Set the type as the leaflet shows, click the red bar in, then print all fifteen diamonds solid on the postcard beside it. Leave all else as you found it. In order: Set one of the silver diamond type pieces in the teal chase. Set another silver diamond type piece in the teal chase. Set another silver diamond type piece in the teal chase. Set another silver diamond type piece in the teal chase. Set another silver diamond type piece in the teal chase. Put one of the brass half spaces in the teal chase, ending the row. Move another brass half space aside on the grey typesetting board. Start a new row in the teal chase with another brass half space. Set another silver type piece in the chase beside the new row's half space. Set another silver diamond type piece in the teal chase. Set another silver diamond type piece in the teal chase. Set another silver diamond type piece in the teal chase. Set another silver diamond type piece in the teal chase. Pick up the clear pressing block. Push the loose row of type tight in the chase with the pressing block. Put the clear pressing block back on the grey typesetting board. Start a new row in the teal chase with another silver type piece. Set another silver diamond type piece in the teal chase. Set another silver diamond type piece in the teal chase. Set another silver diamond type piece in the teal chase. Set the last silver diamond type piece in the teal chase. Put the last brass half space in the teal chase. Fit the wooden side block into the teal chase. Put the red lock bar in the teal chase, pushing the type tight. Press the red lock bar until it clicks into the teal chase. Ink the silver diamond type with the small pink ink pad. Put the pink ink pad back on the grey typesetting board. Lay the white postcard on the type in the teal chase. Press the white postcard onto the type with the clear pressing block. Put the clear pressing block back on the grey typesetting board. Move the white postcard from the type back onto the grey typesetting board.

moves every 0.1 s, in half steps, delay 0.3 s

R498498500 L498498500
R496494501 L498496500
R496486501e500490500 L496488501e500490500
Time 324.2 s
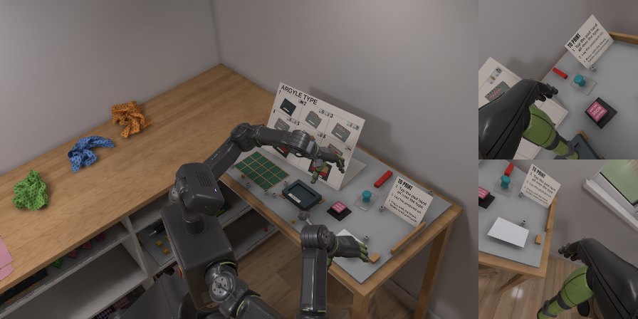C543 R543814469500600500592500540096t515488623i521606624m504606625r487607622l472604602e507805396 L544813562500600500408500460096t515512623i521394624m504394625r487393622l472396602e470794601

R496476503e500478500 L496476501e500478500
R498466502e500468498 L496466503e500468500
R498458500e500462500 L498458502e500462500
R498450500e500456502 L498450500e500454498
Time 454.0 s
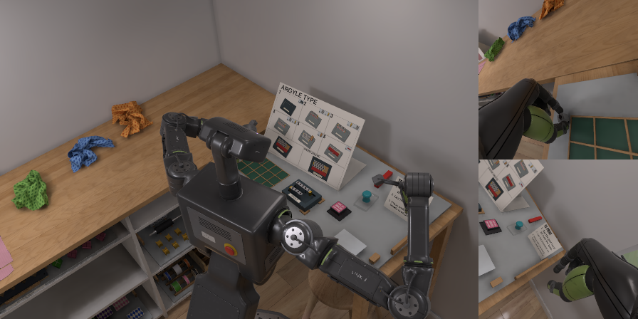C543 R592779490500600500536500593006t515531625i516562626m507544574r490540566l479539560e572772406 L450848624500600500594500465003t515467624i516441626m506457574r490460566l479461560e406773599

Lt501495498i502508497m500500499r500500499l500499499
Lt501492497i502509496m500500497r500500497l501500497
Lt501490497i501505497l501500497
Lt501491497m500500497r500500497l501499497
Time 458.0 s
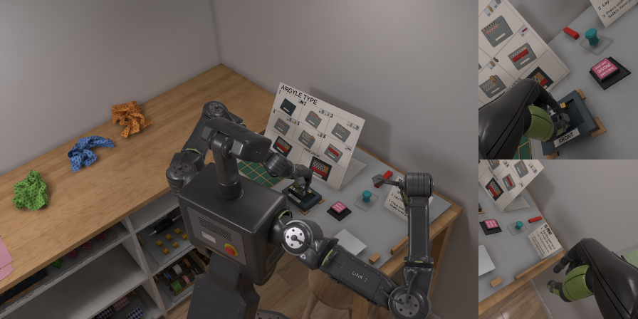C543 R592779490500600500536500593006t515531625i516562626m507544574r490540566l479539560e572772406 L522837568500600500423500436002t515466624i516443626m506455564r490459558l479459552e446765598

L496518501
L496510501
L494504503
L493502505
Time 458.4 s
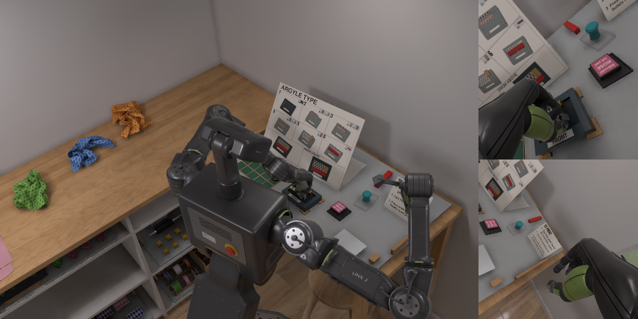C543 R592779490500600500537500593006t515531625i516562626m507544574r490540566l479539560e572772406 L523842567500600500425500434002t515466624i516443626m506455564r490459558l479459552e447768598

hold
Lt501494498i500506498r500499500
Lt500498500i500502500
Lt500501500i500499500r500501500
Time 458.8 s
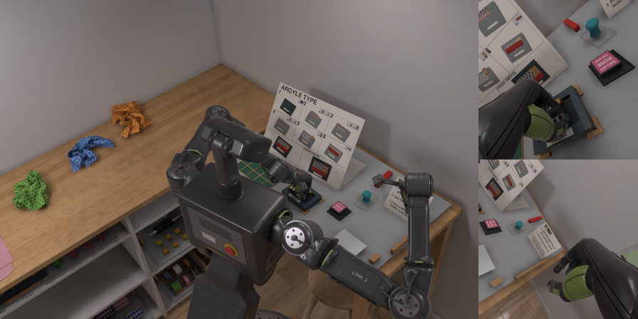C543 R592779490500600500536500593006t515531625i516562626m507544574r490540566l479539560e572772406 L522844568500600500425500434002t515466624i516443626m506455564r490459558l479459552e446769598

Lt500503500i500497500r500501500
Lt500503500
hold
hold
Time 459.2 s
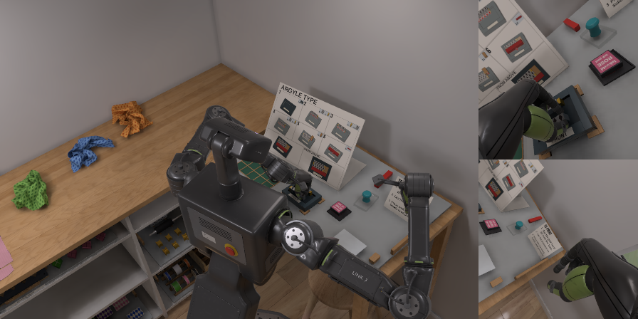C543 R592779490500600500536500593006t515531625i516562626m507544574r490540566l479539560e572772406 L522844568500600500425500434003t515467625i516442626m506455564r490459558l479459552e446769598

Lt500498500i500498500m500501503r500500502l500501502
Lt500498500m500502504
Lm500503505r500499504l500501505
Lm500500506r500500504
